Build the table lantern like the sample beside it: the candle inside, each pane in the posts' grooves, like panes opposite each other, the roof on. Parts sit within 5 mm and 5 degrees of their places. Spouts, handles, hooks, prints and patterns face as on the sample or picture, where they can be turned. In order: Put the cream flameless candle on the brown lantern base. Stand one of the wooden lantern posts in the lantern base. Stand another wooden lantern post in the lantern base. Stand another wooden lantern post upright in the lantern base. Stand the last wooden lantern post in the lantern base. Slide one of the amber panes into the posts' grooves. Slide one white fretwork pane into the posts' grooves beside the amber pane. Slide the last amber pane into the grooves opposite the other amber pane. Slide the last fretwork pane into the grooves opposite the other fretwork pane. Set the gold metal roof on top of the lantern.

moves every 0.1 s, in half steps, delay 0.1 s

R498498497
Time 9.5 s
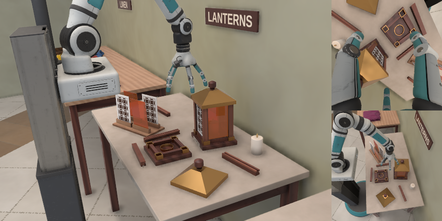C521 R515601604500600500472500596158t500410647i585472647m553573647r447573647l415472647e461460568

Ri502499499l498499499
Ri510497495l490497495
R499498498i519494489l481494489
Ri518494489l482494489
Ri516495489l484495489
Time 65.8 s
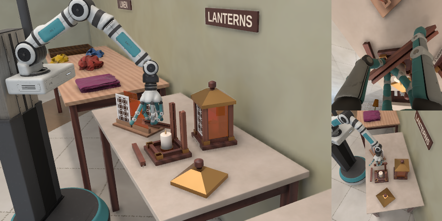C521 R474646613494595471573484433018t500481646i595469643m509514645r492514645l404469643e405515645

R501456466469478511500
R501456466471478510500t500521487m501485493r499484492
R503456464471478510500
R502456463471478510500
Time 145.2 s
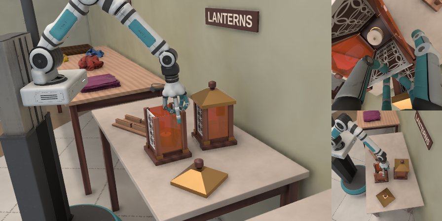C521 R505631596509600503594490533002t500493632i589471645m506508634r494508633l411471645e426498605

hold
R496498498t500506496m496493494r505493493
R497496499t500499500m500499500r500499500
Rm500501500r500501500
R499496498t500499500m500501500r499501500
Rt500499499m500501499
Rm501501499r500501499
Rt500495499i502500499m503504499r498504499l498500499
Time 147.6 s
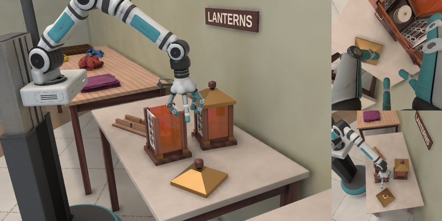C521 R515618562507600500596493527063t500460642i613463629m523532641r477532641l387464629e427502592

R520530405498504501500
R521538409497502502500
R519554420498500504500
R513570433499500506500
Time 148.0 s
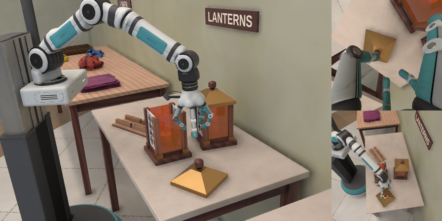C521 R520626541505600499597495526062t500461641i613463629m523532641r477532641l387464629e433515582

R507586450500498507500
R505590465501496504500
R501580480
R499562491500500500500
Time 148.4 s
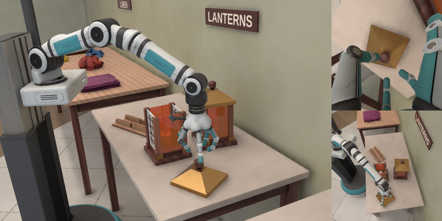C521 R521645531500600501596500527062t500461641i613463629m523532641r477532641l387464629e440535574

R499532498
hold
R499496503
hold
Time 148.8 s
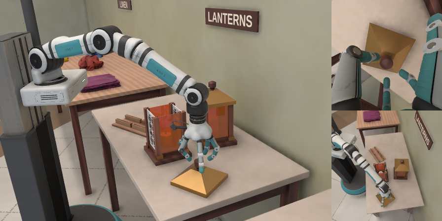C521 R522651530500600501596500527062t500461641i613463629m523532641r477532641l387464629e441542573

R498498501
hold
R497498502
hold
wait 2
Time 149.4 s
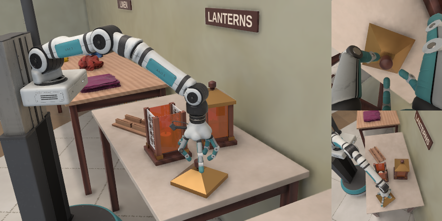C521 R521651530500600501596500527062t500461641i613463629m523532641r477532641l387464629e441541573

R498520501t500503496m498497496r502497496
R500540500t500507492m496494492r504495492
R500544500t500510493m494492493r506493492
R500532500t500509496m494491496r506492495
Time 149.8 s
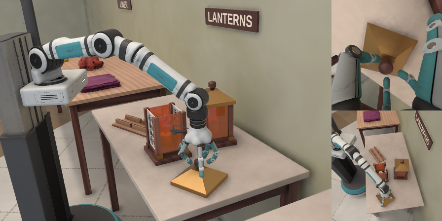C521 R521656531500600501596500527055t500465637i613463629m521529637r479529637l387464629e442545573

R497518502m493491498r506491498
Rt500503499m494492499r506491499
Rt500493505m496495500r506491500
Rt500490506m500499500r500500499
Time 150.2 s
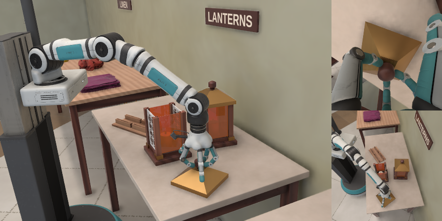C521 R522661531500600501596500527034t500473633i613463629m514519633r486519633l387464629e443548572

Rt500503498i498501502m497495496r503496496l502500501
Rt500517488i496502504m491487490r508489490l504501504
Rt500526478i494502505m486481485r513482486l506502505
Rt500522483i494502505r512484488l506502505
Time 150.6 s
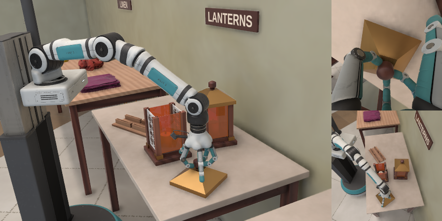C521 R522661531500600501596500527029t500471634i610464631m512515631r489514630l390464631e443548572

Ri494502505l506502505
R497498499498500501500i494502505r512485487l506502505
Ri494502504m487483484r512485486l506502504
Ri494502504l506502504
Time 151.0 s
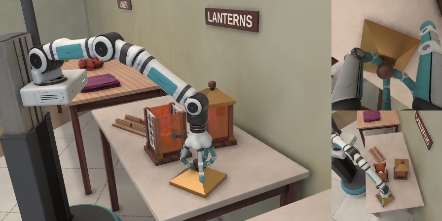C521 R522661530501600500596499527028t500471635i604466636m512515633r489514632l396466637e443548572

R498496501i493502504l506502504
R498482501i493502504l507502504
R498464504i493502504m486483484
R496440508498502501500t500521484i493502503m486483483r512484485
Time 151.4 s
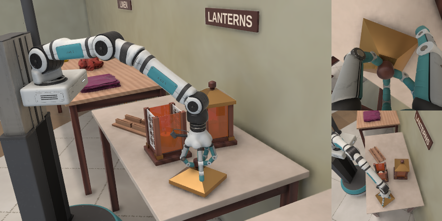C521 R522659530500600500596500527028t500472634i595469642m512515633r489514632l405469642e442547572

R494420513500504500500t500520485i495502503m486482482r513484484l504501502
R491404523500510500500
R487400531500514500500
R486398533500516500500t500519486m486482481r513484483l502501501
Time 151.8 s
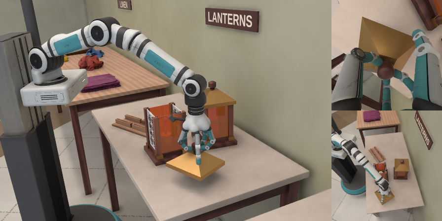C521 R520642534501600500598500522028t500472634i590471645m511515633r489514632l409470644e440534575

R486400533501516502500
R484400537501516502500
R482404541500516500500
R477408549500516500500
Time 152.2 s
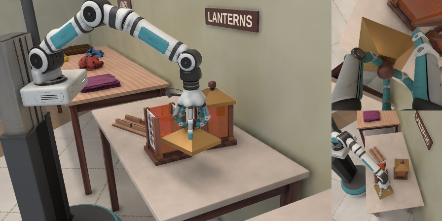C521 R518623541500600500599500511028t500472634i589471645m511515633r489514632l410471645e434517581

R473414557501516502500
R470426566501516502500
R462440573501516502500
R456454582501516502500t500519488m485482480r514484482l501500500
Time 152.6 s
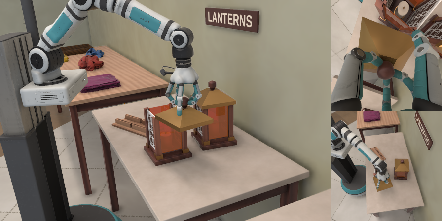C521 R512604555500600500600500497028t500472634i589471645m511515633r489514632l410471645e426502589

R452466587500516500500
R451476588500516500500
R448484588501516502500
R447492586501516502500
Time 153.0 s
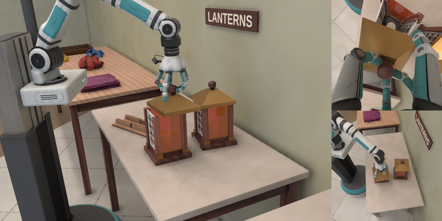C521 R502597574501600499599499485028t500471634i589471645m511515633r489514632l411471645e415490599

R448500581501514502500
R459512561502512499500
R472524538502510499500
R487530516t500519488m485482479
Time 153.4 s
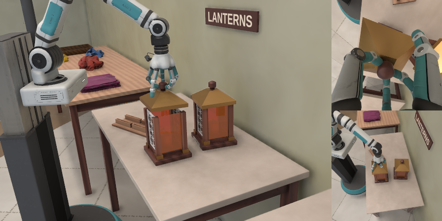C521 R492599590501600499597499475027t500471634i589471645m511515633r489514632l411471645e406484606

R495526503
R497514499501500502500
hold
hold
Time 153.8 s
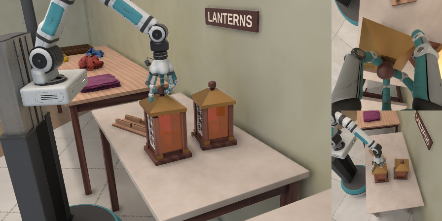C521 R491604591500600500596500473027t500471634i589471645m511515633r489514632l411471645e408485606

R499498498499498496500t500519488r515484481
R499502496500498493500
R501504494500498493500
R502502496500498493500
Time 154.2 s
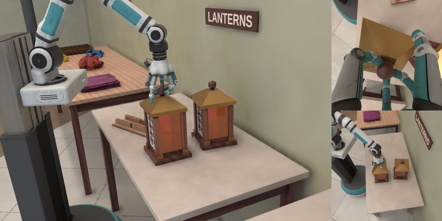C521 R491605591503600500597497474027t500471634i589471645m511515633r489514632l411471645e407484606

R499504498
R497504499t500519489m485482478
R499506498
R499510498
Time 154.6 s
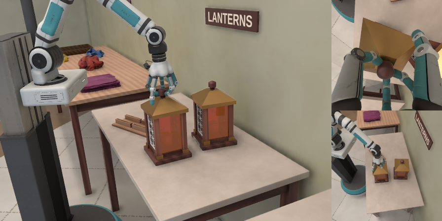C521 R492607591506600500597494475027t500471635i589471645m511514633r489514632l411471645e407484606

R497512499
R496512501
R497506499
hold
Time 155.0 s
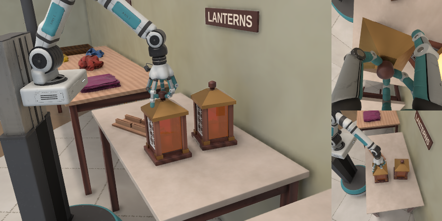C521 R492610591506600500597495475027t500471635i589471645m511514633r489513632l411471645e409485606

hold
R497498499t500510495m491490490r509492491
R497496499t500501500m500499500r500499500
Rt500499500m500501500r500501500
R497496499m501501500r499501500
Rt500499499
Rm501500499r499500499
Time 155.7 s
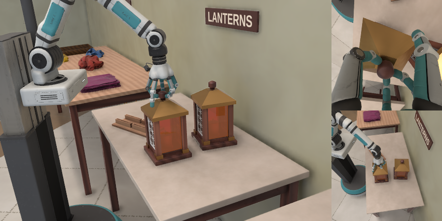C521 R492609591505600500597495475031t500469635i589471645m512516634r489515633l411471645e408485606

Rt500495499i502499499m503504499r497504499l498499499
Rt500493502i512496493m507510499r492511499l488496494
Rt500495503i513496492m506510501r493511501l487496492
Rt500500501i513496492l487496492
Rt500503499i512496491l488496491
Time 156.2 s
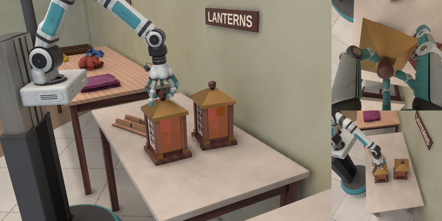C521 R492609591506600500597494475050t500462637i600468639m518524633r482524632l401468640e408485606

Rt500504498i510496492l490497492
R498496497t500501500i508497493m501502502r499502503l492498494
R498484497t500498504m503505506r497504507
R497472499t500493509m504506509r496505509l497499498
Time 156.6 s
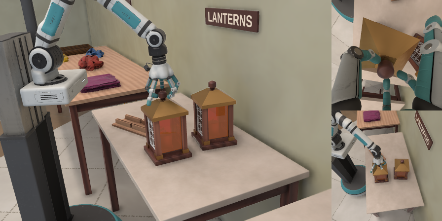C521 R492609590506600500597494475052t500465636i611464631m520527635r480527634l389464631e408485606

R497466499t500490510m505507510r495507510
R497462499t500489507m507509508r494509508
R490448499t500489503m507509504r493510504
R475438502t500492500m506508501
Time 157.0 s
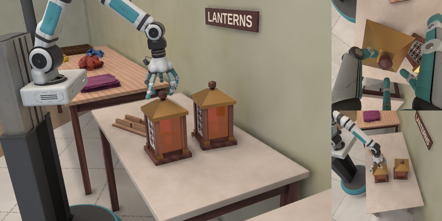C521 R492601591506600500597494475076t500454647i612463629m527537646r473537646l388464630e405483606

R450440507t500495500r496505500l498499498
R430452511
R430468511
R442480507
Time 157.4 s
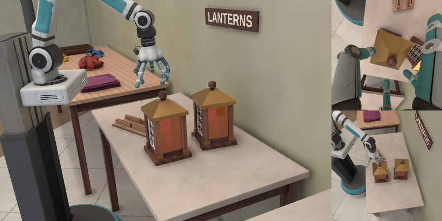C521 R480589593506600499597494475090t500447647i613463629m531543646r469543646l387463629e391478609

R466490503
hold
hold
hold
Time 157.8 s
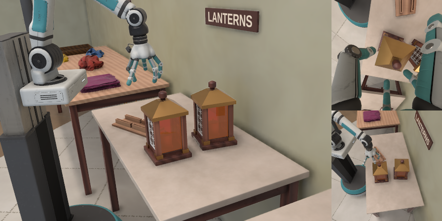C521 R474588594506600499597494475091t500447647i613463629m531543646r469543646l387463629e383475610

hold
hold
hold
hold
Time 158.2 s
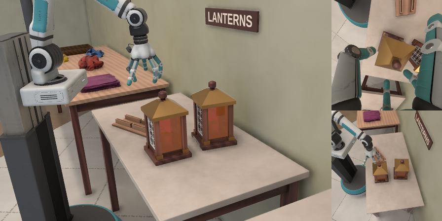C521 R475588594506600500597494475091t500447647i613463629m531543646r469543646l387463629e384476610

hold
hold
hold
hold
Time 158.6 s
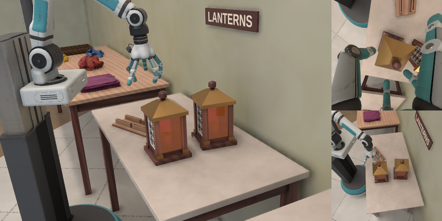C521 R475588594506600500597494475091t500447647i613463629m531543646r469543646l387463629e384476610

done
